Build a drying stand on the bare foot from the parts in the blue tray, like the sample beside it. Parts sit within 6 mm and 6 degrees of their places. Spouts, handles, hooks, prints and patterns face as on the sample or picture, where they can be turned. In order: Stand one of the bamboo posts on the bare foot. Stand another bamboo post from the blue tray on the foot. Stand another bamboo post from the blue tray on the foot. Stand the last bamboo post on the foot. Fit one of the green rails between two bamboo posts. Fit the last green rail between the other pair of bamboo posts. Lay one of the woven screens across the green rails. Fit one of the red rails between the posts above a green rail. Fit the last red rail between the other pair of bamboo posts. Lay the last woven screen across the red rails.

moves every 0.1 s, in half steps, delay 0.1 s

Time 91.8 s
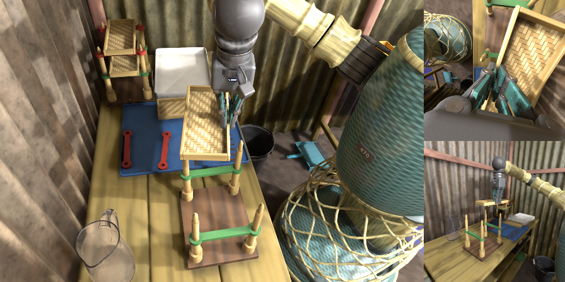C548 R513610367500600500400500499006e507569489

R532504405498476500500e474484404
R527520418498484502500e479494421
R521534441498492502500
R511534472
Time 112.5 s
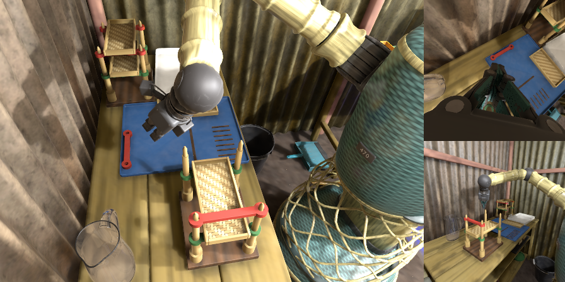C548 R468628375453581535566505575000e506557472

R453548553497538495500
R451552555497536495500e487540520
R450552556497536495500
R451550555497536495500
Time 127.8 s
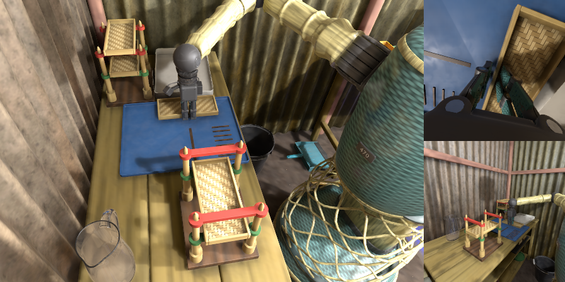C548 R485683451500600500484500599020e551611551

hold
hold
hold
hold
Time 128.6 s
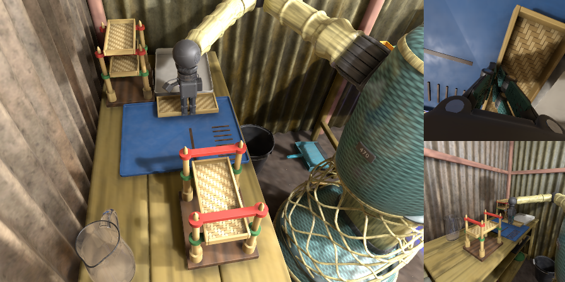C548 R485678451500600500484500599005e551610551

R513416462502490500500e478478487
R519414445502482500500
R522420437500474498500
R523424435500468498500
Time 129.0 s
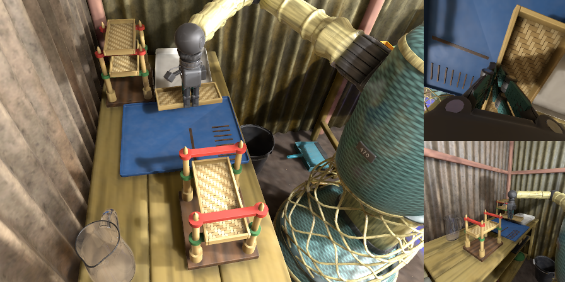C548 R488660442499600501474499597005e547606548

R523430435500464500500
R520434437500462500500
R520438437500462500500
R521440435498464500500
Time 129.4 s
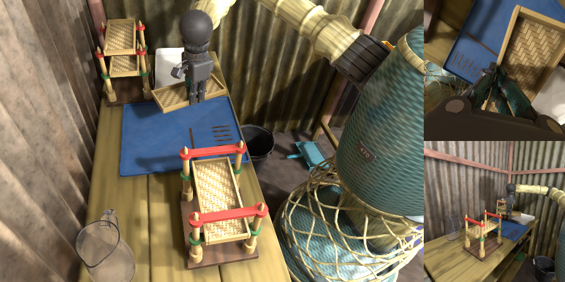C548 R493645428499600501449499586005e539595540

R521440433498464498500
R523442433500462498500
R524444432500462500500e463454447
R524448430500464500500e465456447
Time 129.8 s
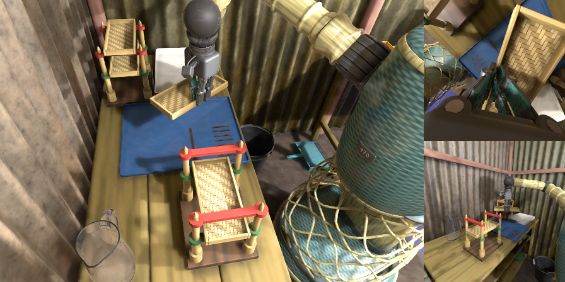C548 R498633414500600501427499568005e531584531

R525452428500464500500e466452443
R525452426500464500500e466454441
R527456424498464500500
R528460422498462500500
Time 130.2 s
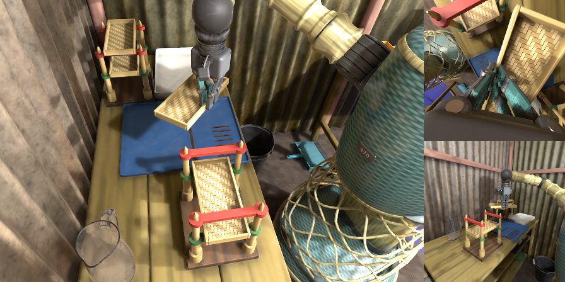C548 R502623400499600501413499549005e523574518

R526464422500462500500
R526466420500464500500
R529468418500464500500
R529472418500464500500e470470424
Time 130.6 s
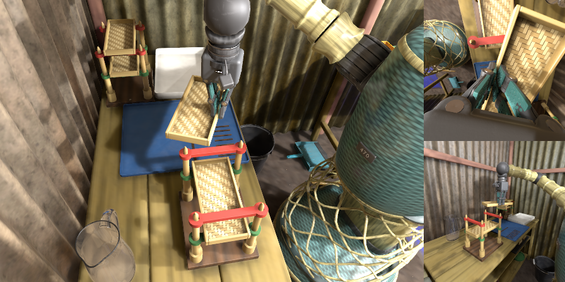C548 R509614381499600501402499520005e517564503

R530478414498464500500e469478419
R531482409498464498500e470478413
R532490405500468500500e472476406
R532502403500476500500
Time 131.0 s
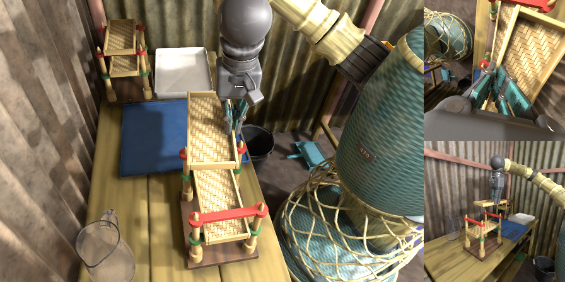C548 R515610365500600501400500496005e510558485

R529522418498486500500
R519536443498492500500
R511536472
R502526492
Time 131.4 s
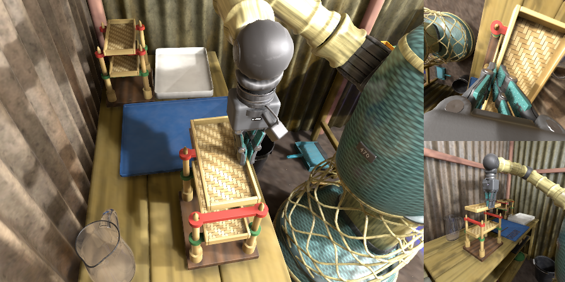C548 R521614348500600501401500483005e506555467

R500514500
hold
hold
hold
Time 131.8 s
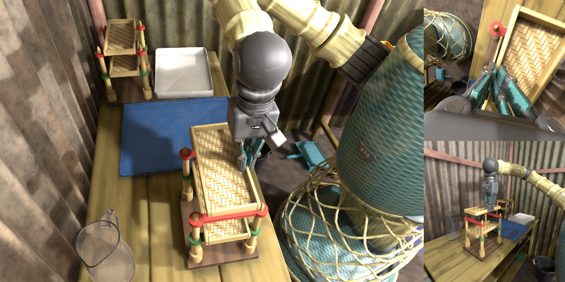C548 R521618347500600500402500483005e505556465

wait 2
R502510500
R502522502
R500534502
R500540502
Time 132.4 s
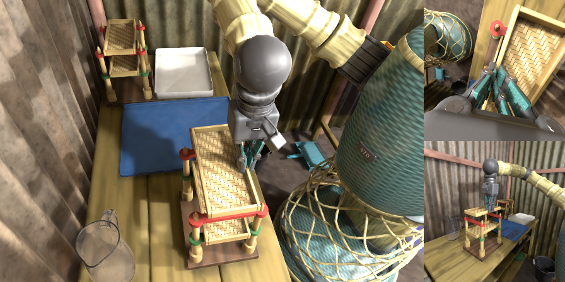C548 R521619347500600500402500483005e504557466

R502536500
R502526500500500502500
R500516500
R500512498
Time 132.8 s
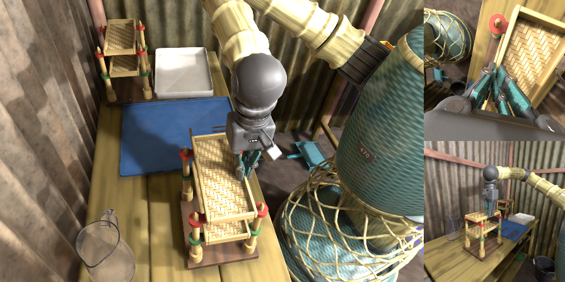C548 R521627347500600500401500483005e503560465

R500508498
hold
hold
hold
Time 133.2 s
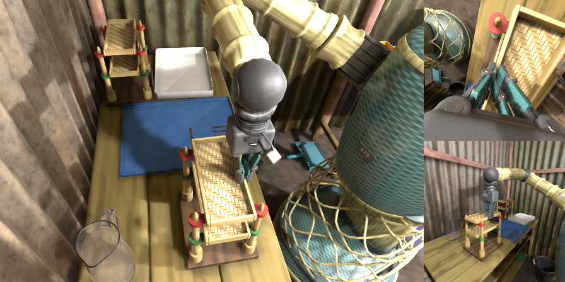C548 R521629347499600500402499483005e503560465

R500500500
hold
hold
R500502502
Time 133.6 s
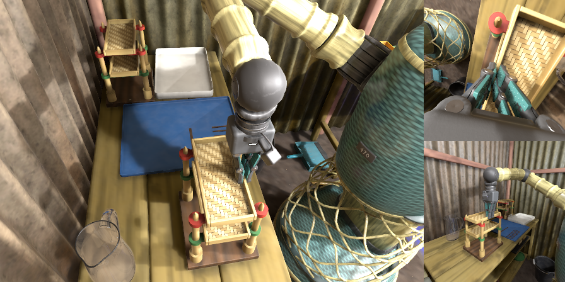C548 R521629347499600500402499483005e503560465

Re496510501
R500502500
hold
hold
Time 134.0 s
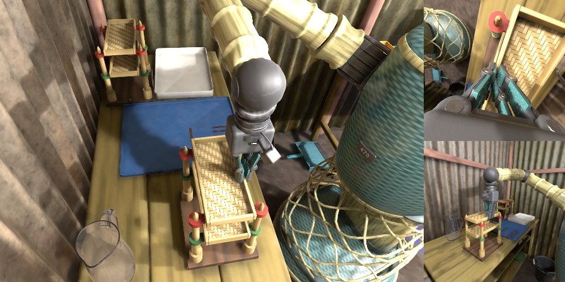C548 R521629347499600500401499483005e502561465

R500502498500500500512
hold
hold
hold
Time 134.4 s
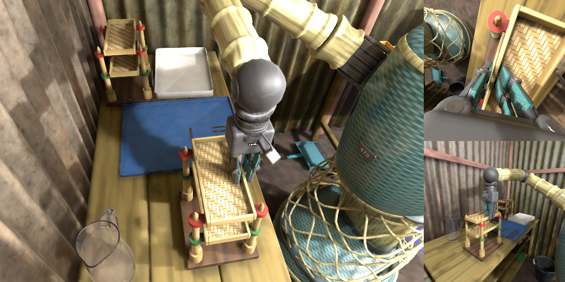C548 R521630347499600500401499483018e502562465

R502492500
R502478500
R503454503
R510428508497500503500
